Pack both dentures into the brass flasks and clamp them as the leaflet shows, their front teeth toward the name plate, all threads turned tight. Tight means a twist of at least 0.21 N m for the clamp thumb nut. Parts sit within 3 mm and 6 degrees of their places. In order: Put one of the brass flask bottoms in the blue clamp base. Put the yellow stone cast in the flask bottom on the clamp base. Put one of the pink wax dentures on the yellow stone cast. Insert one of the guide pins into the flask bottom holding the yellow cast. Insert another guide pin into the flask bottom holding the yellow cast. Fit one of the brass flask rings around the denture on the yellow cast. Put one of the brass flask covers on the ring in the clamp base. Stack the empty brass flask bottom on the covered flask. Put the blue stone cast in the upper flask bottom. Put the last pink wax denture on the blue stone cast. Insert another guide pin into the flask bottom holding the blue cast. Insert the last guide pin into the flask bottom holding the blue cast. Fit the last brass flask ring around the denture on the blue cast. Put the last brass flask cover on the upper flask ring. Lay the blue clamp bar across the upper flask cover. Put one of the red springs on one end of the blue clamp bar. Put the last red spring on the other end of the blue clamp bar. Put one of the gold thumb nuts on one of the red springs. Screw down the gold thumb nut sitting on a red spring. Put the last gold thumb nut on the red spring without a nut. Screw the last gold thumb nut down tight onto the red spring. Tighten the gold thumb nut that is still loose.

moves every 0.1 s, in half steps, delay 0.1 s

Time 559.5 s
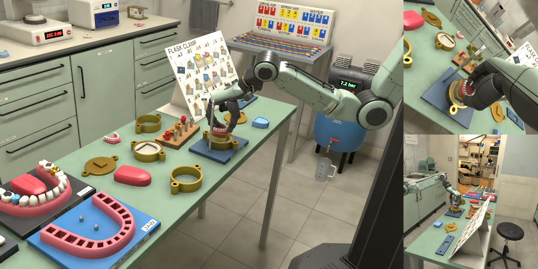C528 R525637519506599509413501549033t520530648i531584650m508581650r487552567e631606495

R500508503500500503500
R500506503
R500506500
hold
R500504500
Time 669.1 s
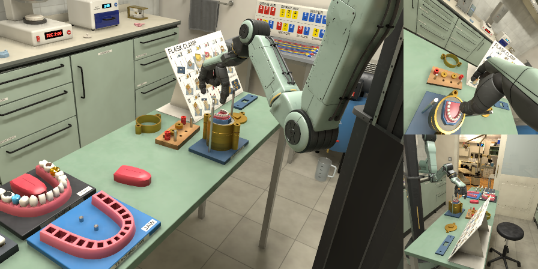C528 R515614531500600504437497578044t519515649i520603650m507552590r487548579e566594436

R467510535503536503500t500508500i500489500
R467518535503536503500t500509500i500489500
R468526536504536502500t500509500i500489500
R470534535504536502500t500510500i500489500
R470544532504536502500t500500499i500497499
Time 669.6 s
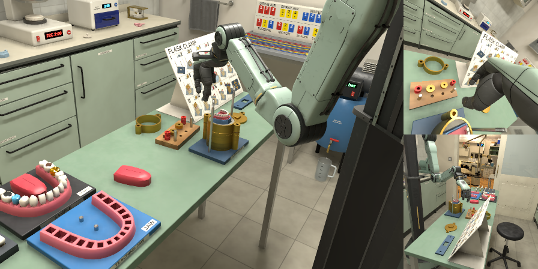C528 R506618541499600505468495594021t519529649i520586650m508552589r487548579e560593441

R473562530503530500500t501505499i501493499m500500498r500500499
R477576523503524500500t500502500i500497500m500501500r500500501
R489566512503514500500m500500501r500500501
R497546503501504501500i500499500m500500501
R501524499t500505499i501494499m500500498r500500498
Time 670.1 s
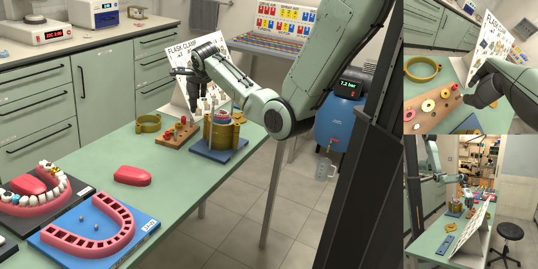C528 R499634548500600507492493599012t520535649i520578650m508552589r487548580e555591444

Rt500501500i500499500m500501500r500500499
Rt500504499i500496499m500500499r500500499
Rt500498500i500502500m500500502r500500501
hold
R500500500m500500501
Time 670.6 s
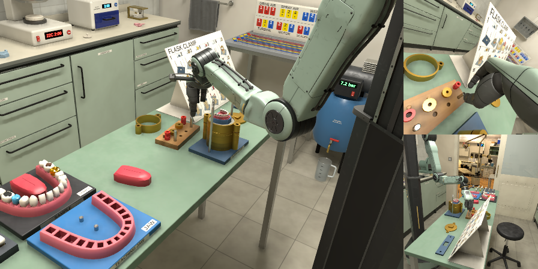C528 R499637548500600508492492599007t520538648i521574649m508553588r487548579e556591444

Ri499501501
hold
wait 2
R500518500
R503534500
R501536499
